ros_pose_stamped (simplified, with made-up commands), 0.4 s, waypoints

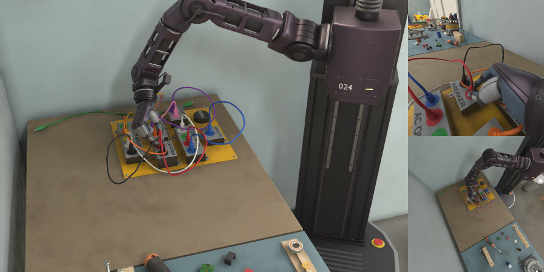R 312 -515 53, 22 58 -78, 93 -36 -1, 0, tips 14 30 104, 14 48 105, 5 38 53, -9 36 47, -18 35 42. Base. Camera 1415 -99 829, -81 -21 -55, -24 97 -1
pose: {position: {x: 0.3120, y: -0.5146, z: 0.0527}, orientation: {x: -0.780, y: -0.532, z: -0.270, w: 0.189}}
gripper: {position: 0.0000}
thumb: {thumb_x: 0.0145, thumb_y: 0.0301, thumb_z: 0.1038}
index: {index_x: 0.0137, index_y: 0.0476, index_z: 0.1055}
middle: {middle_x: 0.0053, middle_y: 0.0377, middle_z: 0.0525}
ring: {ring_x: -0.0088, ring_y: 0.0357, ring_z: 0.0468}
little: {little_x: -0.0183, little_y: 0.0354, little_z: 0.0424}
base: {forward: 0.0000, left: 0.0000, turn_left: 0.000}

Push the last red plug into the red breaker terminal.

pose: {position: {x: 0.3115, y: -0.5145, z: 0.0479}, orientation: {x: -0.737, y: -0.591, z: -0.250, w: 0.211}}
gripper: {position: 0.0001}
thumb: {thumb_x: 0.0170, thumb_y: 0.0615, thumb_z: 0.0869}
index: {index_x: 0.0208, index_y: 0.0144, index_z: 0.0844}
middle: {middle_x: 0.0053, middle_y: 0.0378, middle_z: 0.0525}
ring: {ring_x: -0.0090, ring_y: 0.0359, ring_z: 0.0466}
little: {little_x: -0.0180, little_y: 0.0354, little_z: 0.0423}
